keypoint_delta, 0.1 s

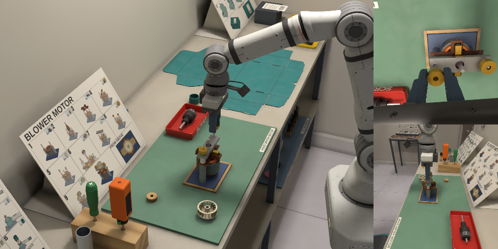R 81 901 1351, 0 100 0, -35 0 -94, 24. Camera 1067, 0 55 83, 100 0 0

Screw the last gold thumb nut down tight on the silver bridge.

R500513501492501477508501521
